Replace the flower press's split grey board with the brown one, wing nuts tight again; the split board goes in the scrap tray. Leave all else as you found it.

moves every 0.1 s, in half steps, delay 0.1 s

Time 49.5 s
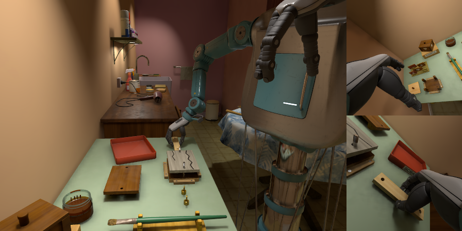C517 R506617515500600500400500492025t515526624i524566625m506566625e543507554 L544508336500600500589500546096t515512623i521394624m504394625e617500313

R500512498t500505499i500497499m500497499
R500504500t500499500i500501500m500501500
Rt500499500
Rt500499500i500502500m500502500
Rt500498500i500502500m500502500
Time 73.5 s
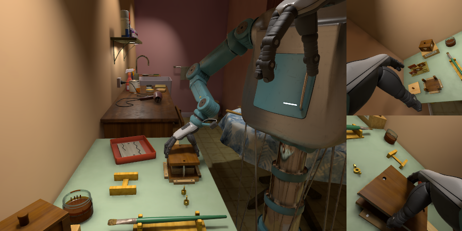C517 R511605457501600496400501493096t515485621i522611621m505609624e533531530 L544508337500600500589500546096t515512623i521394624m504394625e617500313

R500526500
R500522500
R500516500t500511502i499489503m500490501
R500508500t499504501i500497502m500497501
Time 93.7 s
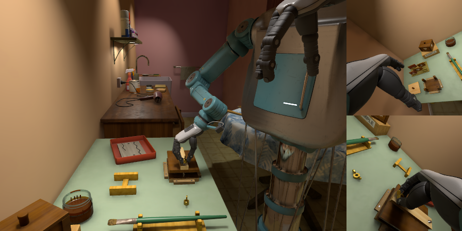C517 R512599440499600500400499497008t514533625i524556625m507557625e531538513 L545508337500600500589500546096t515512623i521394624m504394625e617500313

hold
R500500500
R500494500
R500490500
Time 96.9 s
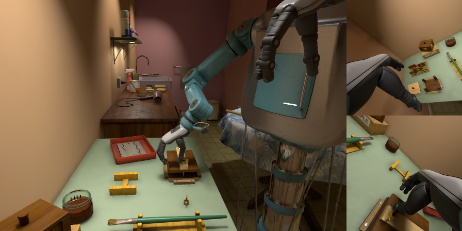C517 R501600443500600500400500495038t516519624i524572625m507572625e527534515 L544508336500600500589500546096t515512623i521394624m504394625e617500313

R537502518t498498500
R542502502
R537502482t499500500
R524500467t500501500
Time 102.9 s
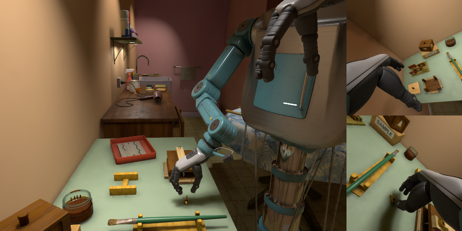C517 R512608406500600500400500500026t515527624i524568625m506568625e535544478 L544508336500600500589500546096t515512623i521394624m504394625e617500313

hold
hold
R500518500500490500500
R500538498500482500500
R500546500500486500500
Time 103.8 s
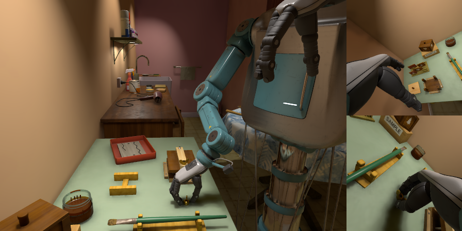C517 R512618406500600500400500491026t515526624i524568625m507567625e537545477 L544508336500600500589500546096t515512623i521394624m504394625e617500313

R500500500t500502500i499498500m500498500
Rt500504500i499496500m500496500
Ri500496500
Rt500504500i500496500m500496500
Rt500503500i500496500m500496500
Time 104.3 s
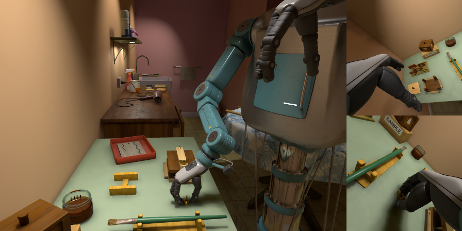C517 R512618406500600500400500491019t515530624i524564625m507564625e537545477 L544508336500600500589500546096t515512623i521394624m504394625e617500313

Rt500503500i500495500m500496500
Rt500503500i500495500m500496500
Rt500503500i500495500m500496500
Rt500499500i499500500m500496500
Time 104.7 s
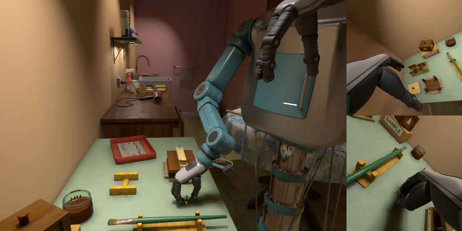C517 R512618406500600500400500491012t515532624i524560626m507559625e537545477 L544508337500600500589500546096t515512623i521394624m504394625e617500313

Ri500501500m500495500
Rt500502499i500498499m499500500
Rt500508498i500495499m499500499
hold
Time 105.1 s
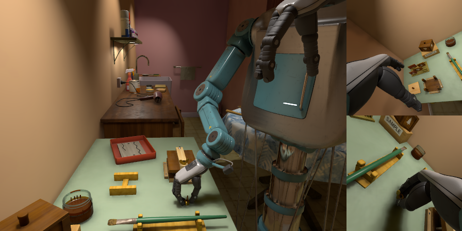C517 R512618406500600500400500491011t515531624i524559625m506556625e537545477 L544508336500600500589500546096t515512623i521394624m504394625e617500313

Rt500506499i499497499m500499499
Rt501505499i499496499m500498499
Rt501506499m500497499
hold
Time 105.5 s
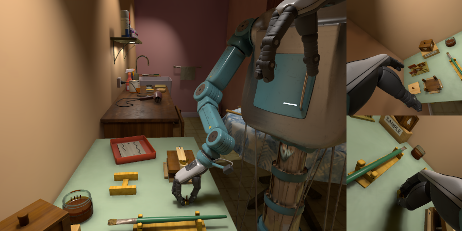C517 R512618406500600500400500491009t515533624i524558626m506557625e537545477 L544508336500600500589500546096t515512623i521394624m504394625e617500313

R500500500t501507498
R500494500i499495498
R500484500
R498470500500496500500
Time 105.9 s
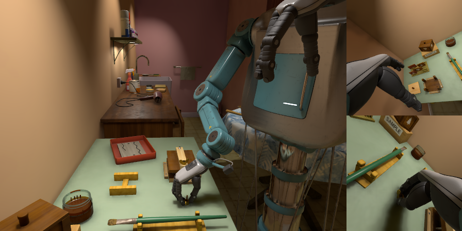C517 R512617406500600500400500491009t515534624i524558626m506557625e537545478 L544508336500600500589500546096t515512623i521394624m504394625e617500313

R500456500500494500500t501507498
R500434500500490500500e469480520
R500414506500488500500t501508498e461474528
R497412530502486500500m500497499e460474550
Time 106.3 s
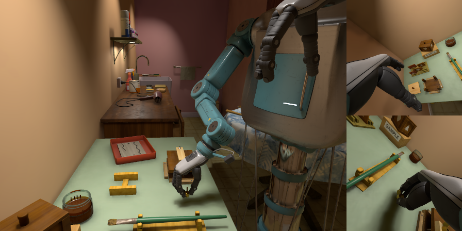C517 R512606406500600499401500485009t515534624i524558625m506557625e531542483 L544508336500600500589500546096t515512623i521394624m504394625e617500313

R497426558502484500500t502509497i499494498e464474572
R496454582500484500500m500496498e471474596
R495480600500484500500e481472611
R495496608500484500500i498494498e492468617
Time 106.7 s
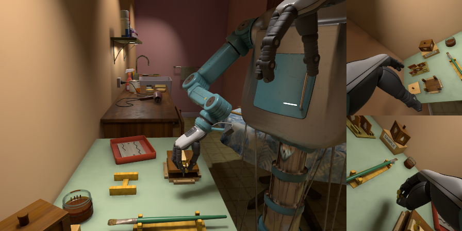C517 R512592419500600499403499474008t515534624i524558625m506557625e525536502 L544508336500600500589500546096t515512623i521394624m504394625e617500313

R495500608500484500500e500458616
R495502606502484498500
R495502608502484498500
R495502608500484500500
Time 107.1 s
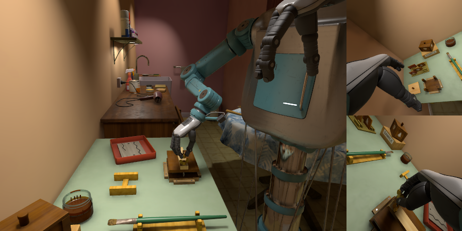C517 R511592445500600500408500461008t516534624i524558625m506556624e526526526 L544508336500600500589500546096t515512623i521394624m504394625e617500313

R495500608500484500500
R495502606500484500500
R495504602500486500500
R494514586500488500500
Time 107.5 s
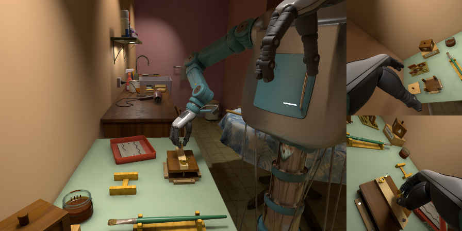C517 R510592468500600500413499451008t516534624i524558625m506556624e533510546 L544508337500600500589500546096t515512623i521394624m504394625e617500313

R495524562500490498500
R498526532
R498520510502498500500t500509498m500498499
R502512500
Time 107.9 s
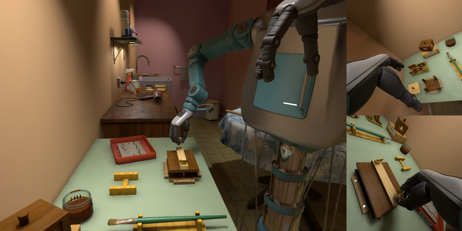C517 R509597476500600499415500447008t516534624i524558625m506556624e535506549 L544508337500600500589500546096t515512623i521394624m504394625e617500313

hold
R500500500
hold
hold
R500502498
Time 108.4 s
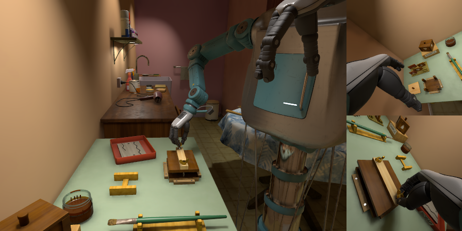C517 R509598477500600500415500447008t515534624i524558625m506557624e535507549 L544508337500600500589500546096t515512623i521394624m504394625e617500313

R500504498498500500500
R500504498
R500504500
R500504500
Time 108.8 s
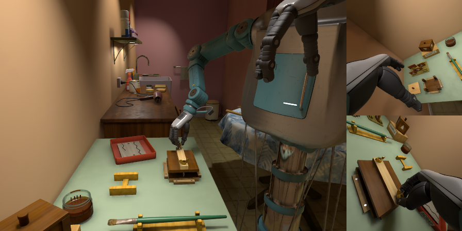C517 R509599476500600499415500447008t515534624i524558625m506557624e535508549 L544508337500600500589500546096t515512623i521394624m504394625e617500313

R500504500
R500508500
R500510500
hold
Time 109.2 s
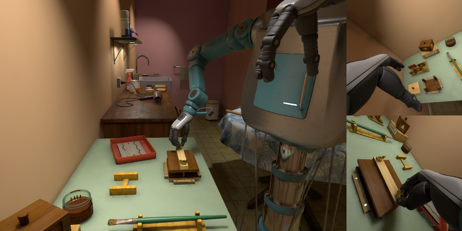C517 R509600476500600499415500447008t515534624i524558625m506557624e535509548 L544508337500600500589500546096t515512623i521394624m504394625e617500313

R500502500
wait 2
R496500494t501505499i499497499m500499500
R493500486500496500500t501500500i500500501m500499500
R495500476t500499500i500501500m500501500
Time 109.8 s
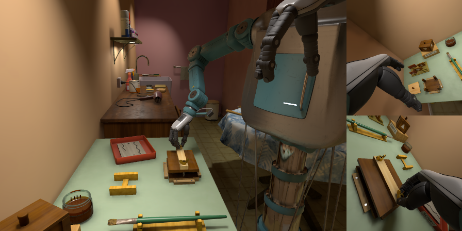C517 R509600476500600499416500446009t514533624i523558625m506557625e535509548 L544508337500600500589500546096t515512623i521394624m504394625e617500313

R496500468500496500500t501502500i500501500e485512481
R488498461500496500500t501503499i500502500
R476498463500494502500t501503499i500502500m500502500
R467500476t500495499i500509500m500508500
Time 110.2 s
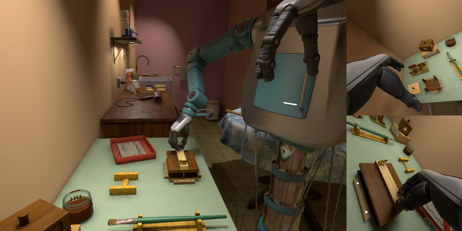C517 R507600469500600500417500444013t515531625i523559626m506558625e532512544 L544508336500600500589500546096t515512623i521394624m504394625e617500313

R460500492500496500500t500488499i500513500m500514501
R463500512500496500500t499487499
R471500525500496500500t499489499
R488500537500494500500t499492500
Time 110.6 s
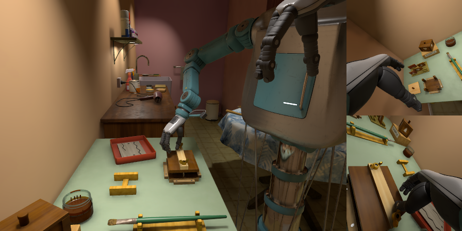C517 R499600469500600500419500441037t516519624i523572626m506571626e530511543 L544508336500600500589500546096t515512623i521394624m504394625e617500313

R504500540
R522502535500496500500t498497501
R533502524500496500500
R540500506500494500500t499500500
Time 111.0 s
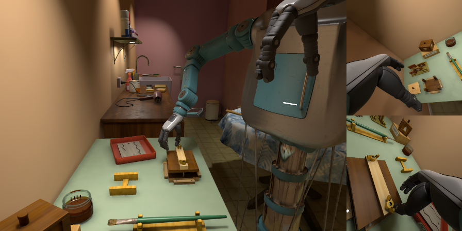C517 R502600476500600500421500438041t514516624i523572626m506572626e533507548 L544508337500600500589500546096t515512623i521394624m504394625e617500313

R539500488t500501500
R531502472500496500500t500502500
R516500461500496500500t501503500
R498500460500496500500
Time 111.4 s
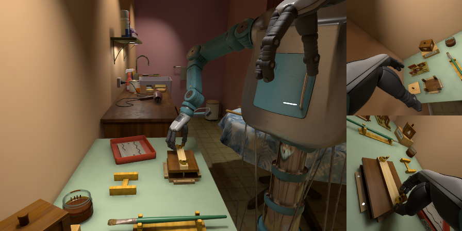C517 R509600472500600500424500435040t513517624i523572626m506572626e533509547 L544508337500600500589500546096t515512623i521394624m504394625e617500313

R482500463500496500500t502504501
R469500476500496500500
R461500490500496500500t502505500
R463500512500496500500t501505500
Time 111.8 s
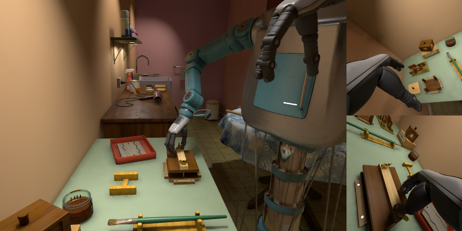C517 R504600466500600500425500433039t515518625i523572626m506572626e531512543 L544508336500600500589500546096t515512623i521394624m504394625e617500313

R469500526500494500500t500505499
R486500537
R502500538500496500500
R515502529500496500500t498499500
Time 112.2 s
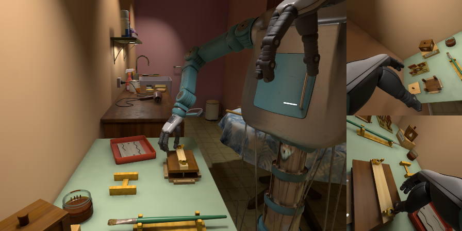C517 R500600472500600500427500431033t517524624i523572626m506572626e532508546 L544508336500600500589500546096t515512623i521394624m504394625e617500313

R521502519500496500500t498497500
R514500509t498496500
R506500504500498500500
R502500500t499496501
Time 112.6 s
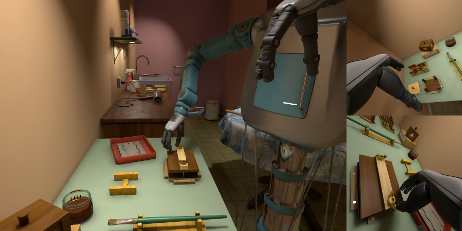C517 R502600475500600500429500430034t515523624i523572626m506572626e533506548 L544508337500600500589500546096t515512623i521394624m504394625e617500313

hold
hold
Rt501498500
R508500500500492500500
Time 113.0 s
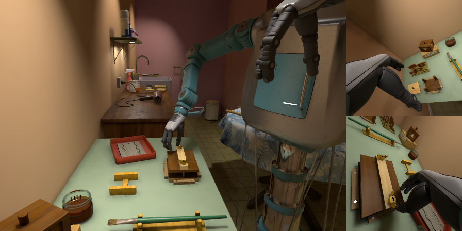C517 R503600475500600500429500429037t514520625i523572626m506572626e533506548 L544508336500600500589500546096t515512623i521394624m504394625e617500313

R520500499500476500500
R532500492500464500500t502498500
R541500480500460500500t502499500
R536500466500460500500
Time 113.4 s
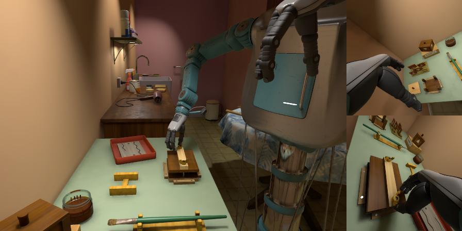C517 R507600474500600500444500417038t514519624i523572626m506572626e532505548 L544508337500600500589500546096t515512623i521394624m504394625e617500313

R522500457500462500500t503500500e467498472
R502500456500462498500e454492460
R484500463500460498500t502502500e443478449
R475500477500462500500t501503500e439462443
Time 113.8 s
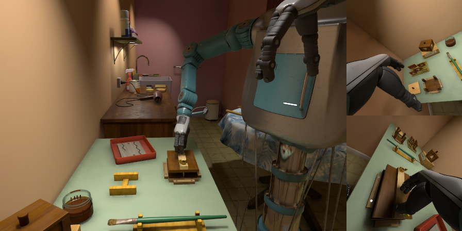C517 R511601465501600500474500403039t517518625i523572626m506572626e524503540 L544508336500600500589500546096t515512623i521394624m504394625e617500313

R472500495500466500500t499504500
R470500509500470500500
R475498515500478502500t498503499e464454452
R487500517500484502500t497502499e489482485
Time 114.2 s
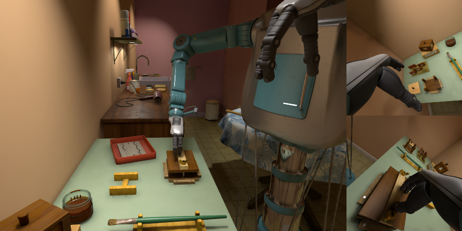C517 R505600465500600499494499400036t518521625i523572626m506572626e513493527 L544508336500600500589500546096t515512623i521394624m504394625e617500313

R499502518502488500500e502498504
R501502516502488498500t497498500e504500508
R501502514500488498500e502500504
R501502514500490500500t498496501e502500504
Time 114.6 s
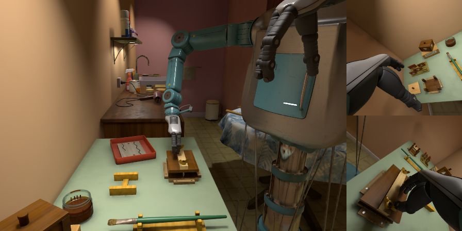C517 R505600468500600500503500400033t515524624i523572626m506572626e513492528 L544508337500600500589500546096t515512623i521394624m504394625e617500313

R503502514500488500500e502498504
R517502521500478500500t500496501e504498508
R531502528500468500500e507498512
R539500522500462500500t501497500e504500508
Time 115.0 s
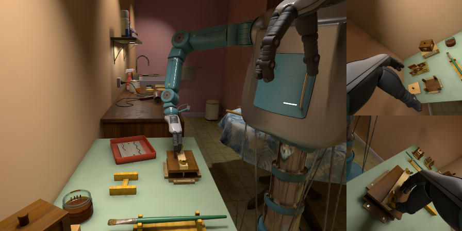C517 R507601472500600500517500401036t513521624i523572626m506572626e514492530 L544508336500600500589500546096t515512623i521394624m504394625e617500313

R536500508500462500500t502498500e498502496
R524500501500474500500e496502492
Rt503500500e498500496
Rt503501500
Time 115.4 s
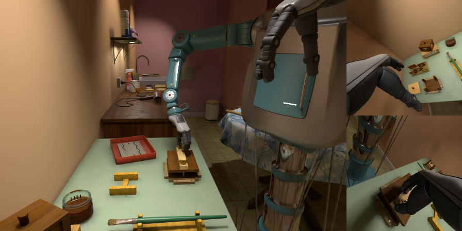C517 R513601474500600500538500408039t513518624i523572626m506572626e514492530 L544508336500600500589500546096t515512623i521394624m504394625e617500313

Rt503502500
Rt502501500i500497500m500497500
R498500502500510500500t501508499i500496499m500496499
R494498506500518500500t501518496i500492498m500492497e513504521
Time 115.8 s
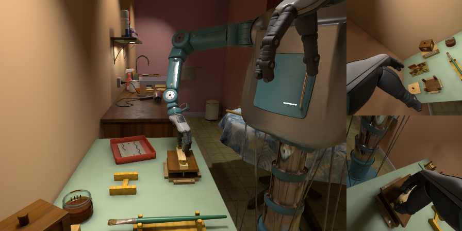C517 R513601474500600500538500407038t515518625i523571626m506571626e514492530 L544508336500600500589500546096t515512623i521394624m504394625e617500313

R494498508500522500500t502526493i499489497m500490496
R494496506500524500500t503526492i499489497m500490496e517506525
R494494502500524500500t502518494i499493498
R494494500500526500500t501514495i499496499m499496499e517504523
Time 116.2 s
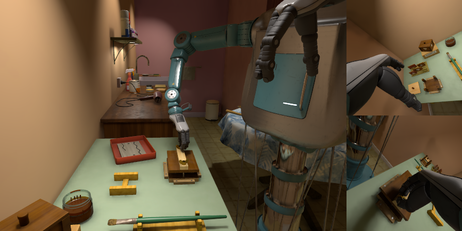C517 R512600476500600500522500402006t517539620i523559622m506561622e518493535 L544508337500600500589500546096t515512623i521394624m504394625e617500313

R492496498500544500500t500515495i499492498m499491498
R494498496500564500500i499490498m499491498
R494498496500576502500m500491498
R494500496500580502500t499510496i500492498m500492498e532524530
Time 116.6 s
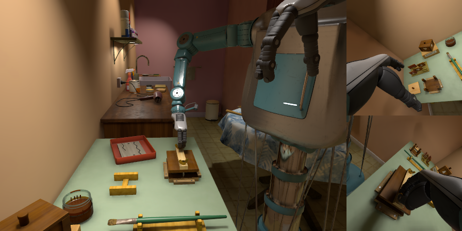C517 R511600475501600500485500401001t518542620i522557623m506558622e522494540 L545508336500600500589500546096t515512623i521394624m504394625e617500313

R494502498500580500500t498505499i500496500m500496500
R494502502500578500500t497501500i500499500m500499501
R494502502500574500500t496498501i500501500m500501501
R494504502502568500500t497496501i500502500m500501501
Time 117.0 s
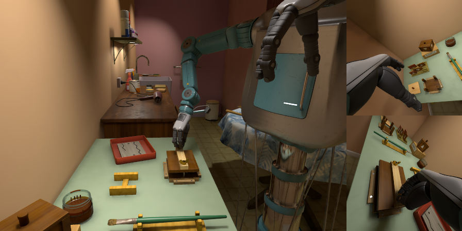C517 R511599474500600499429500430003t517538622i523556624m506558624e526500543 L545508336500600500589500546096t515512623i521394624m504394625e617500313

R494504502502564500500t499499501i501501501m500499501
R496504500500560500500t500499501
R500504500500540500500t500499501i500500501m500499501
R502504500500516500500t500499500
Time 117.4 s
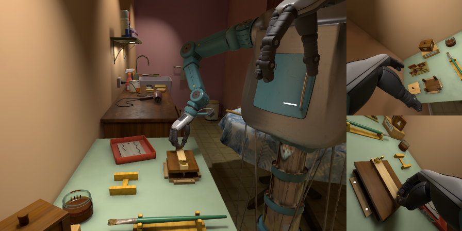C517 R509599474500600500408500461008t515535624i524557625m506558625e524505540 L544508337500600500589500546096t515512623i521394624m504394625e617500313

Ri500501500
Rt500499500
R502504500500502500500m500500499
R500504500500516500500
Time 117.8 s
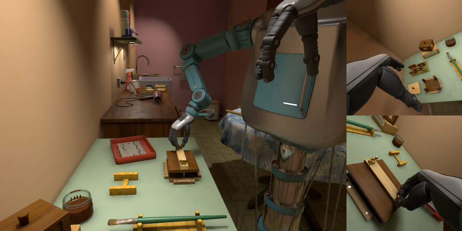C517 R509599474500600500406500465010t515534624i523558625m506559625e524506540 L544508337500600500589500546096t515512623i521394624m504394625e617500313

R500504498500534498500
R500502498500546498500m500499500
R500502498500548500500
R498502500500548500500t501500500
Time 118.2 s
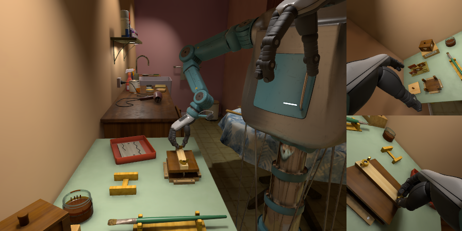C517 R509600474500600500400500491012t514532624i524558625m507560625e523510535 L544508337500600500589500546096t515512623i521394624m504394625e617500313

R498502500500546500500i500501501e486522467
R498502498502546500500
R498502498502546500500
R500502500500530500500
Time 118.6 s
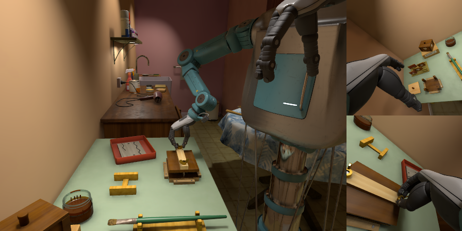C517 R509600474500600500403500525014t513531624i524559626m507561626e521515529 L544508336500600500589500546096t515512623i521394624m504394625e617500313

R500500500500512500500
hold
hold
R500502500500522500500
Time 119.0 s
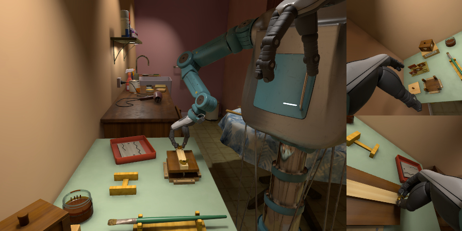C517 R509600475500600500406500534014t513531624i524559626m507561626e520516528 L544508337500600500589500546096t515512623i521394624m504394625e617500313

R498502500500544500500
R498502500500554500500
R498500502500554500500e495518470
R498500502500554500500
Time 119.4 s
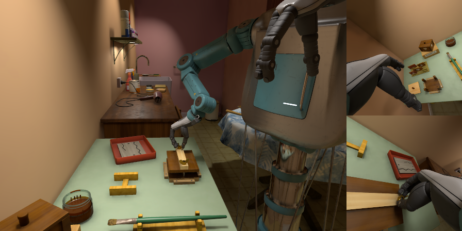C517 R508600475500600500421500561015t512530624i524559626m507561626e520520523 L544508336500600500589500546096t515512623i521394624m504394625e617500313

R498502502500554500500
R498502502500554500500
R498500502500552500500
R500500500500534500500
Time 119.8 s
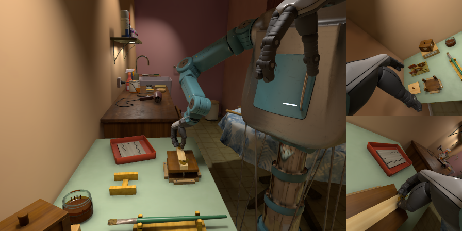C517 R508600475500600500450500586016t510529624i524559626m507562626e520524518 L544508336500600500589500546096t515512623i521394624m504394625e617500313

R500502500t506502500i500504500m499502499
hold
hold
hold
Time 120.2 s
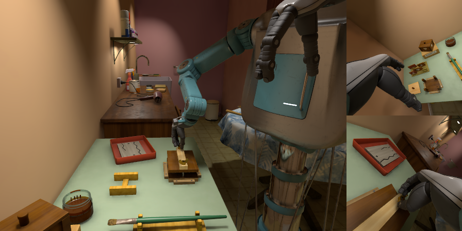C517 R508600475500600500458500591019t509529624i524562626m507564625e520524518 L544508336500600500589500546096t515512623i521394624m504394625e617500313

hold
R498500502500518500500
R498500502500534500500e499504488
R498500502500540500500
